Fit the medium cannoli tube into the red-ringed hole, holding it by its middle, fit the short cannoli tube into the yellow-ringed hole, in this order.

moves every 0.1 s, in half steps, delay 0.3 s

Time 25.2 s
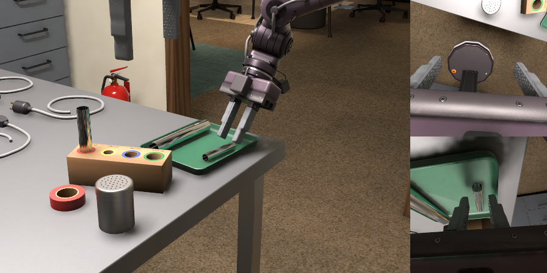C523 R510617508460581457572500431029e594527495 L481548425500600500541500591110e503472352

R501498496500500500471
hold
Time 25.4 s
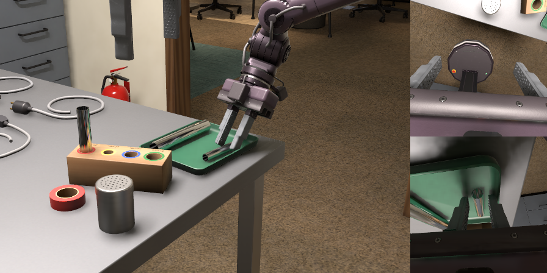C523 R509620507460581457572500431029e593528494 L481548425500600500541500591110e504472352

hold
hold
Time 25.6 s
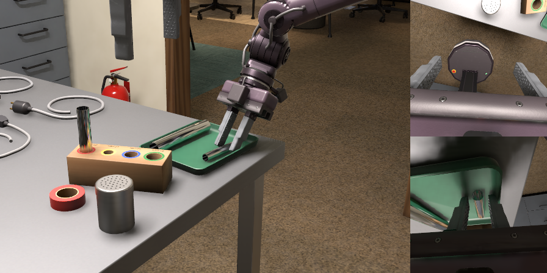C523 R509620507460581458572500431029e593528494 L482548425500600500541500591110e504472352

hold
hold
hold
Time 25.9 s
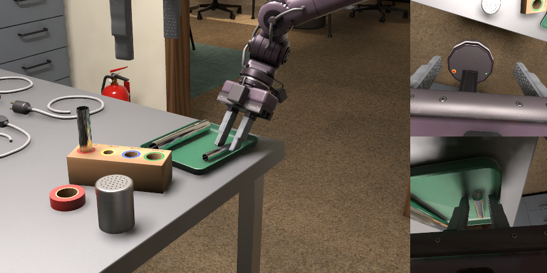C523 R509620507460581457572500431024e593528494 L482548425500600500541500591110e504472352

hold
R497472494
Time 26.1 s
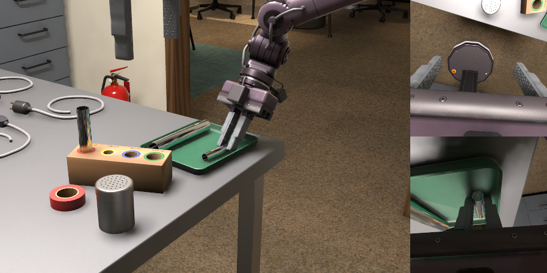C523 R509620507460581457572500431015e593528494 L481548425500600500541500591110e504472352

R489446491504496501500
R473430484518484502500
R459428476533470502500e473460501
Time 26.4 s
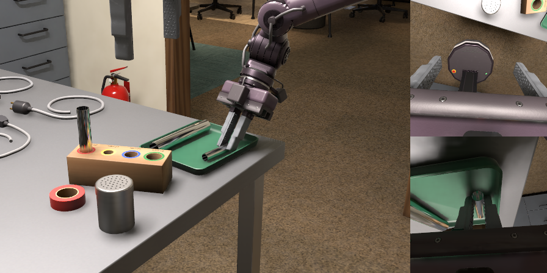C523 R509620507460581457572500431015e593528494 L481548425500600500541500591110e504472352

R446436469545458503500
R441446466554452503500
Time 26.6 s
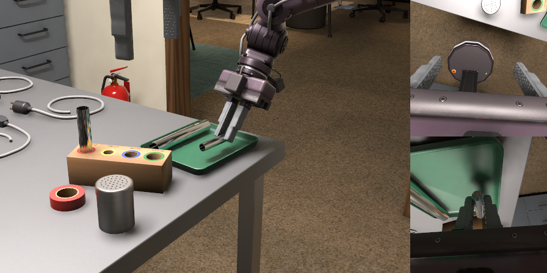C523 R507613506460582459574503433015e594526495 L482548425500600500541500591110e504472352

R437454464555450502500
R432458466557450503500
